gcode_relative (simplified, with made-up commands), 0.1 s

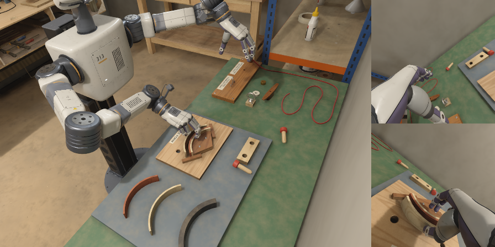R 528 -39 74, 37 0 -93, 93 0 37, 41, tips 15 17 124, 24 74 125, 6 74 125, -10 42 60, -22 40 54. L 584 220 297, 0 0 -100, -100 0 0, 96, tips 15 12 123, 21 -106 124, 4 -106 125, -13 -107 122, -28 -104 102. Base. Camera 950 -604 831, -44 56 -70, 84 54 -10

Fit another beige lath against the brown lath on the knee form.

T1 G91 G1 X3.7 Y-0.2 Z0.4 A0.0 B0.0 C0.0 S42.4
T1 M100 (little) -1.0 0.9 -0.1
